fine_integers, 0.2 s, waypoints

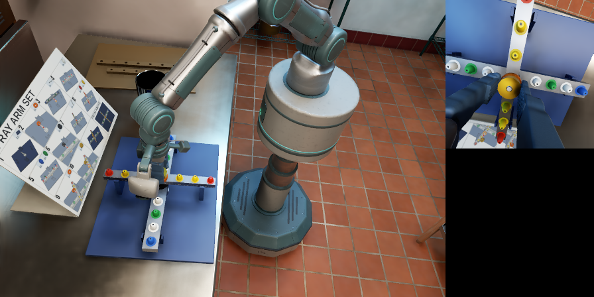R 447 515 1004, 0 0 -100, -4 100 0, 36. Base. Camera 262 1022 1777, 3 -65 -76, -98 -15 10
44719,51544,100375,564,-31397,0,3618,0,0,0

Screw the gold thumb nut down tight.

45639,51244,100406,-6913,-30623,15,2332,-5,-7,-1
